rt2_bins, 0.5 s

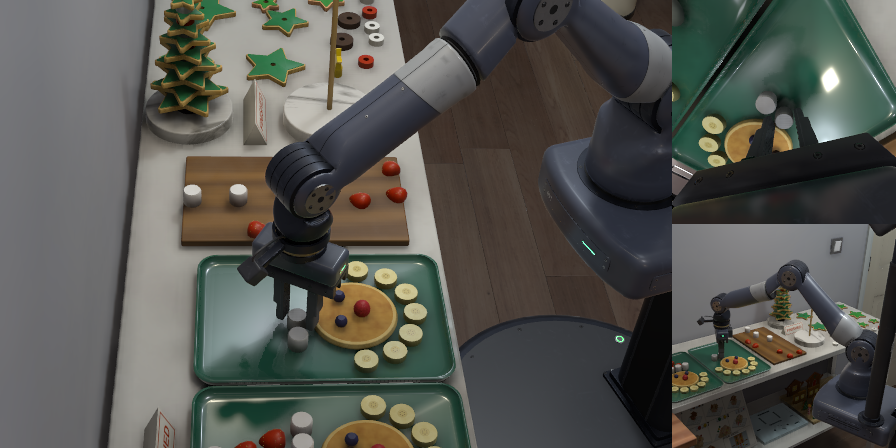R 632 114 31, 0 0 -100, 70 -71 0, 31. Base. Camera 987 1022 1081, -30 -68 -68, -93 36 5

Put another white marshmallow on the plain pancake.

0 128 109 162 128 128 128 166 128 128 128
